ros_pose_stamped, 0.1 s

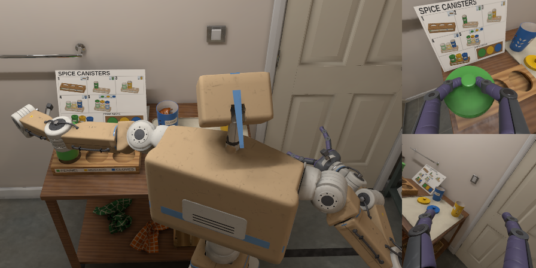R 356 -178 374, 66 75 -7, 70 -57 43, 126, tips 0 -74 146, 0 74 147. L 224 797 231, 76 6 -65, 7 -100 0, 21, tips 0 19 145, 0 -19 146. Base. Camera -784 -208 1457, 67 25 -70, 37 -93 1
right_pose: {position: {x: 0.3564, y: -0.1784, z: 0.3743}, orientation: {x: -0.585, y: -0.441, z: -0.667, w: 0.138}}
right_gripper: {position: 0.1261}
right_thumb: {thumb_x: 0.0000, thumb_y: -0.0744, thumb_z: 0.1461}
right_index: {index_x: 0.0000, index_y: 0.0736, index_z: 0.1467}
left_pose: {position: {x: 0.2236, y: 0.7966, z: 0.2307}, orientation: {x: -0.907, y: -0.034, z: -0.419, w: 0.016}}
left_gripper: {position: 0.0209}
left_thumb: {thumb_x: 0.0000, thumb_y: 0.0185, thumb_z: 0.1450}
left_index: {index_x: 0.0000, index_y: -0.0189, index_z: 0.1460}
base: {forward: 0.0000, left: 0.0000, turn_left: 0.000}

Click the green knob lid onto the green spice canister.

right_pose: {position: {x: 0.3564, y: -0.1784, z: 0.3743}, orientation: {x: -0.584, y: -0.440, z: -0.668, w: 0.138}}
left_pose: {position: {x: 0.2245, y: 0.7958, z: 0.2235}, orientation: {x: -0.909, y: -0.035, z: -0.415, w: 0.014}}
left_gripper: {position: 0.0058}
left_thumb: {thumb_x: 0.0000, thumb_y: -0.0057, thumb_z: 0.1335}
left_index: {index_x: 0.0000, index_y: 0.0164, index_z: 0.1271}
base: {forward: -0.0001, left: 0.0002, turn_left: 0.000}
